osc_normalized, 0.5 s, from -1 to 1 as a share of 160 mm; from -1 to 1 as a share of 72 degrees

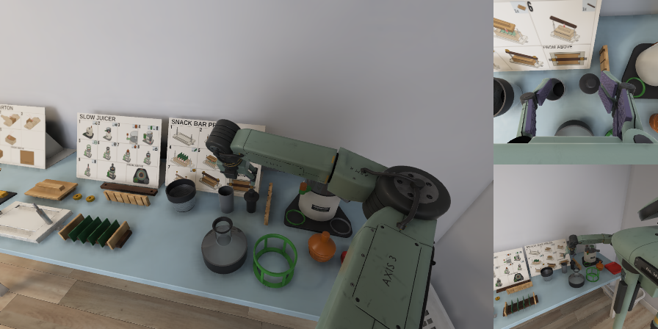R 715 303 170, 50 11 -86, 22 -98 0, 81. Base. Camera 235 39 605, 73 36 -58, 45 -90 0

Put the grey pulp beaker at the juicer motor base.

[-0.086, 0.294, -0.186, 0.014, -0.046, 0.157, -0.36, 0.000, 0.000, 0.000]
